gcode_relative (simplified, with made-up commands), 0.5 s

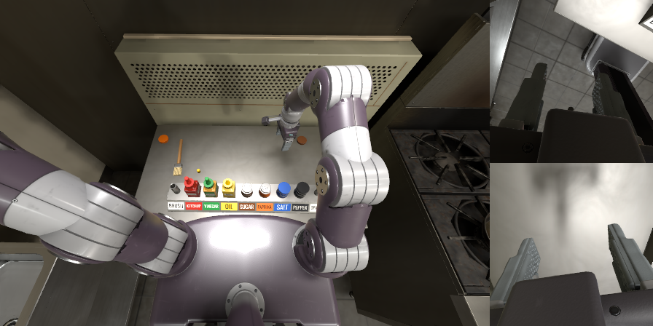R 501 -161 1020, 5 1 -100, -98 -20 -5, 73. L 169 456 1073, 0 -1 -100, 26 -97 1, 49. Base. Head 0 60. Camera 8 2 1684, 50 0 -87, 0 -100 0

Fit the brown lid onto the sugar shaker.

T1 G91 G1 X84.8 Y-85.4 Z-55.3 A-5.3 B0.8 C15.6 S72.6
T2 G91 G1 X0.4 Y-0.3 Z0.1
